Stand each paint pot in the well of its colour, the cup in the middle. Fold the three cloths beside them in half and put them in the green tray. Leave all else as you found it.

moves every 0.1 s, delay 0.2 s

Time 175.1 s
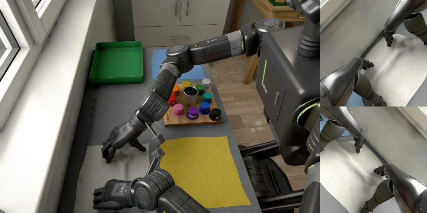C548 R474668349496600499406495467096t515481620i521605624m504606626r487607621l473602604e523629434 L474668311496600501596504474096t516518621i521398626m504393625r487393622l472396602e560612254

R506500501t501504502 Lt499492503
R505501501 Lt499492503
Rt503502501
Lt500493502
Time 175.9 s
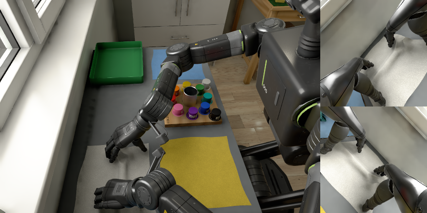C548 R476667350496600499406496467096t513488623i521605624m504606626r487607621l472604602e523628435 L475667312496600501597504474096t515512623i521398626m504394625r487393622l472396602e560612254

R501493500t503507502i500497501m500497500r500497500l500498501 L500493500t500492502i500501500m500503500r500502500l500502501
R499490501500501500500t500513502i500492501m500492500r500491500l500494503 L500490500t500490501i500506500m500508500r500508500l500506503
R498489503500502500500t499516501i500488501m500488500r500487500l500492504 L500489500500500500500t500489500i500508500m500512500r500512500l500510505
R497492503t499512500i500488500m500488500r500487500 L499492499500499499500t500491499i500506499m500512500r500511500l500511504
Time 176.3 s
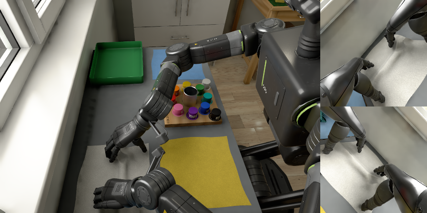C548 R476666350496600499405496468093t516494624i521601626m504603625r487603621l472602604e523627435 L474666311496600501596504474089t515504625i521402627m504397625r487397622l473400605e560611253

R496497503500501499500t499504500i500490500m500488500r500489500l501496502 L498496499t500493499i500508499m500512500r500511500l500505502
R496499503500501499500t499503500i500496500m500495500r500495500l501493503 L498499499499499499500i500502500m500505500r500505500l500503501
R496499503500502499500t500502500i500497500m500495500r500497500l500493503 L499499499t500498500i500504500m500504500r500505500l500501501
R496499504t501509500m500500499 L499499500500499499500t500496500i500501500m500501500
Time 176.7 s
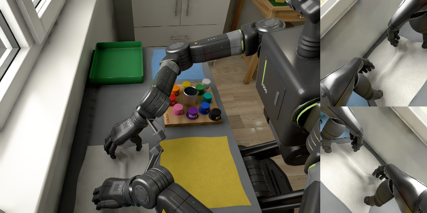C548 R474664350497600499405497469068t515505625i521588626m504589625r487588621l472594607e522626434 L473664311497600501597503475067t515494624i521411626m504412625r487411622l473410609e559611254

R497499503500501499500t500501500i500499500m500498500l500499500 L499498500t500491500i500504500m500502500
R497499503500502499500t500506500i500497500m500497500l500499500 L498498500500500499500t500501500i500501500
R496498503t500497500i500499500m500499501 L498499499499500499500t500503500i500501500l499498499
R496499503500501499500 L499499499499499499500
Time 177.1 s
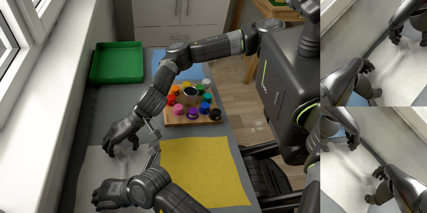C548 R472664351499600499404499471062t515510625i521587626m504587625r487587621l473588610e522626434 L473664310498600501597502476059t515488624i521414626m504413625r487413622l473412610e559611254

R496499503501501499500i500501500m500501500l500502499 L499499499l499497499
R497499503501501499500 L499499499500499499500l499496499
R497498502500501500500l500502499 L499499499
R498499502500501500500 Ll500498499
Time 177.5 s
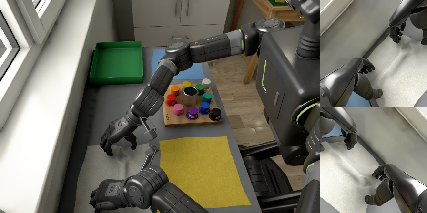C548 R470664352500600500404500473063t515508625i521586626m504586626r487587621l473584610e522626433 L472664309500600500597500477063t515492624i521414626m504413625r487413622l473413610e558611255

Rl499502499
R501503501 L501502501l500501500
R501506501 L501506501l500501500
R501507501l499504499 L501508501
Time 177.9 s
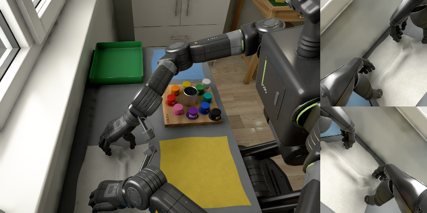C548 R470664353500600501403501474064t515508625i521586626m504587625r487587621l474582611e522626433 L472664309500600500597500477063t515492624i521414626m504413625r487413622l472410609e557611255

R501505501 L501506501
R501504501 L501504501
R501504501l500503499 L501503501
hold
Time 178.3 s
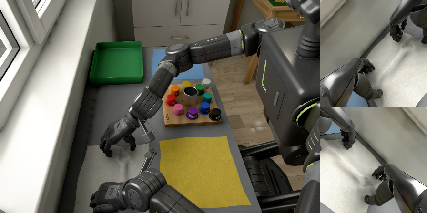C548 R470667353500600501403501474064t515508625i521586626m504586625r487587621l473584611e523627433 L472667309500600500597500477063t515492624i521414626m504414625r487413622l472412609e557612255

hold
hold
Rt500498499i500502499m500502500r500501500l499506499 Lt500502500i500498499m500498500r500499500l500499500
R500502500t500495499i500504499m500504500r500503500l499507498 L500501501t500503500i500497499m500497500r500498500l501500500
R499502500i500503500m500505500l499507498 L499501501i500496500m500496501
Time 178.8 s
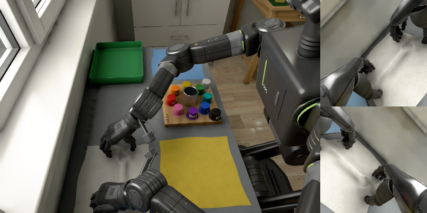C548 R470667353500600500403500474064t515508625i521586626m504586625r487587621l474583611e523627433 L471667309500600500597500477063t515492624i521414626m504414625r487413622l472412609e557612255

R499501500r500501500l499504499 L499501501i500498500
R498501500t500495500i500503500m500508501r500502500l499504499 Lt500503500i500499500m501493501r500498500l500499500
Rt500499500i500502500r500501500l500501499 L499501501
R498501501t500498501i500506500m500509501r500504500l500503499 Lt500502500i500498500m500490501r500498500l500498500
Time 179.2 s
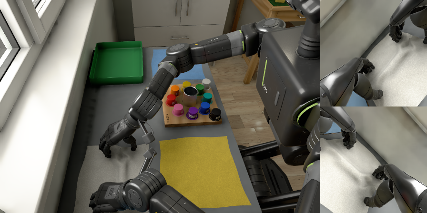C548 R469667352500600500403500474070t515503624i521588625m504588625r487590621l472591609e523627432 L471667309500600500597500477067t515495624i521411625m504415625r487411622l473412609e557612255

R498501501t500500501i500503500r500502500l500502499 L499501502i500499500m500490501l500497499
R497501501t500498500i500505500m500513501r500504500l499505498 L498501501t500502500i500498500m500488501r500498500l500496499
Ri500502500m500512500l500503499 Lt500501500
R498502501t500497500i500503500m500514500r500504500l500504499 L499502501t500503500i500498500m500488500r500497500l499497499
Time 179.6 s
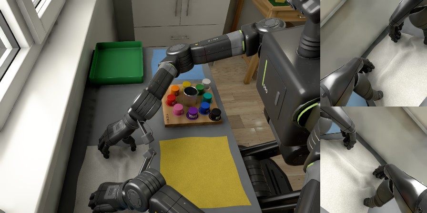C548 R468667352500600500403500474076t515501625i521593625m504590625r487593621l472593608e523627432 L471667309500600500597500477071t515497624i521409625m504412625r487409622l473409609e557612256

R498502501t500497500 L499502502t500502500r500499500e497497502
R497502501t500496500i500503500m500512499r500503500l500502499 Lt500503500i500498500m499488500r500498500l500498499
R497502501m500511499r500503500l500503499 L498501501
Rt500497500i500503500m500510499r500503500l500504498 Lt500502500i500497500m499489500r500497500l500498499
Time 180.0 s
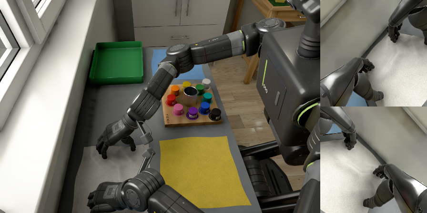C548 R468667352500600500403500474085t515497624i521596625m504599625r487597622l472596607e523627431 L470667310500600500597500477077t515499624i521407625m504406625r487407622l472405607e556611256

R498501500t500497500i500503500m500509499r500503500l500504498 L498501501t500502500
R498501500t500496500m500508499r500503500 Lt500502500i500497500m500490499r500498500l499496498
R498501500t500496499i500502500m500508499r500503500l500502499 L499501501t500503500m500491499r500497500l499496498
R498501501t501497499i500502500m500507500l500502499 L499501501i500498500
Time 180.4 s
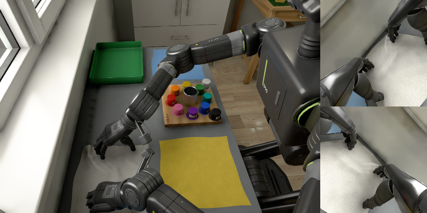C548 R467668352500600500403500474094t515493624i521601625m504605625r487601622l472600605e523627431 L469667310500600500597500477084t515502624i521404625m504401625r487404622l473406607e555611256

R498501501t501497499i500504499m500507500r500503500l500502499 L499501501t500502500i500498500m500493500r500497500l499495498
R498501501t500499500m500497501 L499501501t500502500m500495500
R498501500t500498500i500507498m500495501r500503500l500502499 L499501501t501503500i500498500m500495500r500498500l500495498
R498501500i500507498m500495501 L499501501
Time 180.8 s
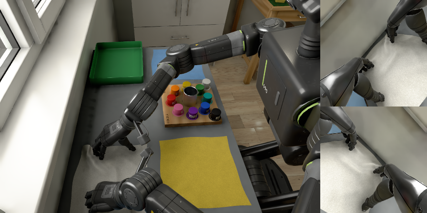C548 R466668352500600500403500474096t516489623i521602626m504613624r487604622l472603603e523627430 L469667310500600500597500477090t515505624i521401625m504397625r487401622l472403606e555611257

Ri500506498m500495501 L499501501t501502500m500496500
R500501501i501500500 L499501501t500501500
Ri500498501m500496501 Lm499496500
Ri500498501m500496501 Lt500499500m499496500
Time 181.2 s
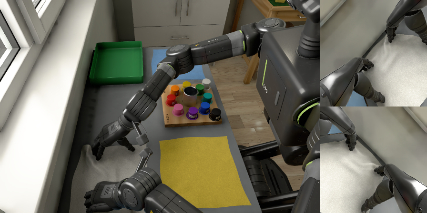C548 R465668351499600500403500474096t516488623i521608623m504609625r487607622l472604602e523626430 L468667310500600500597500477094t515508624i521400625m504398625r487399622l473401605e555611257

Rm500496501 Lm499497500
R501500501m501495501
R501498501 L500498501
R501494501t500507502i500498501m500494501r500497500l500498501 L501495501t500496500i500504500m500501500r501502500l500503501
R500491501t500513501i500492501m500491500r500492500l500494503 L500492501t500491500i500510500m500508500r501507500l500507503
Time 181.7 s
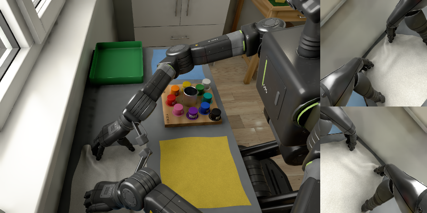C548 R465668351500600500403500474096t515488623i521606624m504608625r487607622l472604602e523626429 L468667310500600500597500477093t515507624i521400625m504398625r487399622l473401605e555611257

R499490502499499500500t500516501i500488501m500489500r500488500l500492504 L500490501t499488500i500513500m500512500r500511500l500511504
R499493502499498500500t499511500i500490500m500489500r500488500 L500492501t499488500i500513500m500512500r500511500l499513502
R498497502500498500500t499510500i500494499m500488500r500488500l500495502 L499496501t500488500i500513500m500512500r500511500l499510500
R498499501500498500500t500512500i500493499m500489500r500488500l500492503 L499499501500499500500t500489500i500506500m500512500r500511500
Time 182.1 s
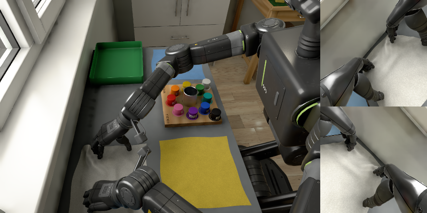C548 R464665352500600500404500473078t516502625i521594627m504596626r487596622l472597606e522625430 L468665310500600500597500477072t515497624i521412625m504407625r488408622l473413610e554610257

R498499500500498500500t500511500i500490500m500488500r500488500l500488502 L499499501t500496500i500505500m500511500r500505500
R498499501500498500500t500504500i500490500m500495500r500495500 L500499501t500497500m500505500r500505500
R498499501500498500500t500502500i500496500m500495500r500495500l500494500e499496500 L499499501t500496500i500503500m500501500
R498499501500498500500t500501500i500496500m500497500l500496500 Lt501482497i500510499m500503499
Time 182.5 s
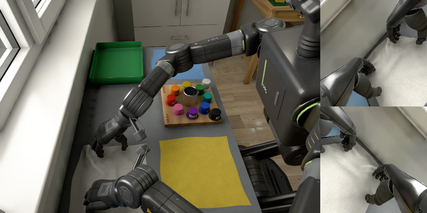C548 R463665351500600500404501471053t515515625i521584626m504581626r487581622l472585609e522625430 L467665310501600500598500478050t515486624i521421625m504421625r488419622l472420609e554610257

R498499501i500498500m500498500 L499499501t500499500i500501500m500501500
R499499501499498500500t501513498i500492499m500496499 Li500498500
R499499501499498501500t500501500i500499500m500499500 L499498500
R498499501500498501500i500499500
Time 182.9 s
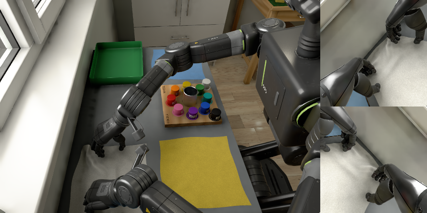C548 R462665352501600500405501468048t515516625i521579626m504578626r487578622l472580609e522624430 L466665310501600500598500478038t515478624i521426625m504423625r488422622l472420609e553611258

R498498501500498500500 L499499501
R498498501500498500500 L499499501500499500500
R498499501500498500500
R498499501 L500499501
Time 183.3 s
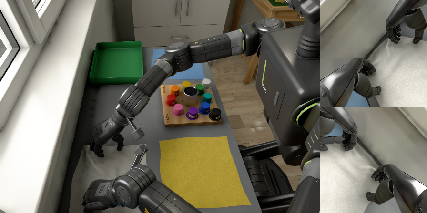C548 R461665352500600500406500465045t515517625i521577626m504577626r487578622l472580609e522623430 L466665310500600500598500478045t515483624i521423625m504422625r488422622l472420609e553611258

R499498501500498500500 L500499501
R500497501 L500498501
L500497501
R500501501 L501500501
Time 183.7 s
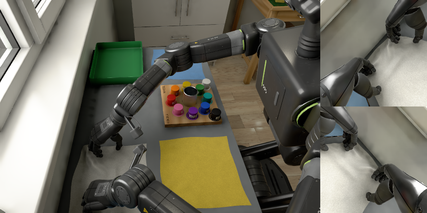C548 R460665352500600500407500463045t515517625i521577625m504577626r487578622l472580609e522623430 L465665310501600500598500479045t515483624i521423625m504422625r488422622l472420609e553611258

R501505501 L501504501
R501507501 L501507501
R501506501 L501506501
R501504501 L501504501
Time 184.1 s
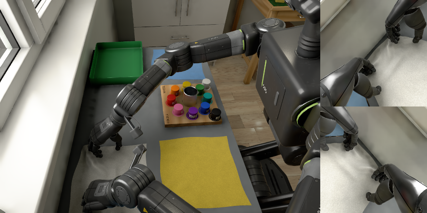C548 R460665352500600500407500463045t515517625i521577625m504577626r487578622l472580609e522624430 L465665310501600500598499479045t515483624i521423625m504422625r488422622l472420609e553611258

R501503501 L501502501
hold
R501502501
hold
